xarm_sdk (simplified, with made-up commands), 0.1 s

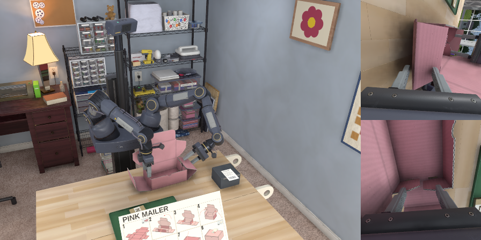R 549 -25 82, 0 0 -100, 100 0 0, 63. L 517 232 57, -4 -86 -51, 1 -51 86, 48. Base. Camera 1902 -429 1120, -81 36 -46, 40 92 1
right.set_servo_cartesian([549.4, -24.8, 81.8, 179.8, 0.0, 90.0])
right.set_gripper_position(488)
left.set_servo_cartesian([516.7, 232.3, 56.7, 120.9, 1.7, -2.0])
left.set_gripper_position(368)
base.move(0.0, 0.0, 0.0)

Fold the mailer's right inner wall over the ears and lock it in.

right.set_servo_cartesian([548.0, -24.9, 75.3, 179.8, 0.0, 89.9])
left.set_servo_cartesian([514.2, 226.3, 63.1, 123.4, 4.7, -5.8])
base.move(0.0, -0.1, 0.0)
